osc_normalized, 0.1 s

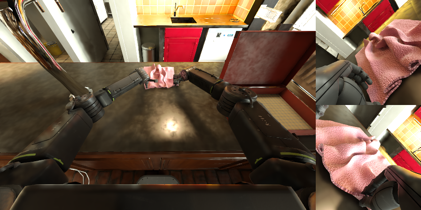R 733 -128 14, 7 3 -100, 95 31 7, 0, tips 13 33 105, 18 43 106, 3 41 104, -10 38 102, -23 40 92. L 707 80 31, 13 0 -99, -99 -5 -13, 33, tips 13 -17 104, 17 -63 105, 3 -62 106, -10 -63 102, -23 -64 92. Base. Head 0 52. Camera 128 0 536, 62 0 -79, 0 -100 0

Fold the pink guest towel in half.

[0.000, 0.000, 0.000, 0.000, 0.000, 0.000, 1.00, 0.000, 0.000, 0.000, 0.000, 0.000, 0.000, 0.000, 0.000, 0.000, 0.000, 0.000, 0.000, 0.000, 0.000, 0.000, -0.019, 0.002, 0.010, 0.000, -0.012, 0.000, 0.16, 0.000, 0.000, 0.000, 0.000, 0.000, 0.000, 0.000, 0.000, 0.000, 0.000, 0.000, 0.000, 0.000, 0.000, 0.000, 0.000, 0.000, 0.000, 0.000, 0.000]
